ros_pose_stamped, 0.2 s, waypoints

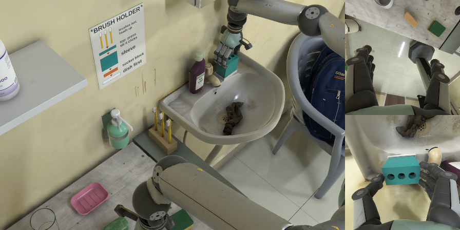R 686 -451 187, 4 1 -100, 23 97 1, 75, tips 0 -49 145, 23 44 146, 0 44 146, -23 44 147. L 460 446 339, 0 0 -100, 0 -100 0, 126, tips 0 76 145, 23 -74 147, 0 -74 147, -23 -74 147. Base. Camera 233 755 1259, 34 -57 -75, -85 -53 1
right_pose: {position: {x: 0.6860, y: -0.4513, z: 0.1870}, orientation: {x: 0.117, y: 0.993, z: 0.005, w: 0.020}}
right_gripper: {position: 0.0747}
right_thumb: {thumb_x: 0.0000, thumb_y: -0.0487, thumb_z: 0.1447}
right_index: {index_x: 0.0230, index_y: 0.0438, index_z: 0.1463}
right_middle: {middle_x: 0.0000, middle_y: 0.0438, middle_z: 0.1464}
right_ring: {ring_x: -0.0230, ring_y: 0.0438, ring_z: 0.1465}
left_pose: {position: {x: 0.4596, y: 0.4456, z: 0.3386}, orientation: {x: 1.000, y: 0.000, z: -0.001, w: 0.000}}
left_gripper: {position: 0.1261}
left_thumb: {thumb_x: 0.0000, thumb_y: 0.0757, thumb_z: 0.1449}
left_index: {index_x: 0.0230, index_y: -0.0741, index_z: 0.1465}
left_middle: {middle_x: 0.0000, middle_y: -0.0741, middle_z: 0.1465}
left_ring: {ring_x: -0.0230, ring_y: -0.0741, ring_z: 0.1465}
base: {forward: 0.0000, left: 0.0000, turn_left: 0.000}

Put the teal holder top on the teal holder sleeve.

right_pose: {position: {x: 0.6879, y: -0.4505, z: 0.1857}, orientation: {x: 0.116, y: 0.993, z: -0.002, w: 0.011}}
right_gripper: {position: 0.0597}
right_thumb: {thumb_x: 0.0000, thumb_y: -0.0315, thumb_z: 0.1438}
right_index: {index_x: 0.0230, index_y: 0.0338, index_z: 0.1456}
right_middle: {middle_x: 0.0000, middle_y: 0.0338, middle_z: 0.1457}
right_ring: {ring_x: -0.0230, ring_y: 0.0356, ring_z: 0.1463}
left_pose: {position: {x: 0.4599, y: 0.4459, z: 0.3385}, orientation: {x: 1.000, y: 0.000, z: -0.001, w: 0.001}}
base: {forward: 0.0002, left: 0.0000, turn_left: 0.000}
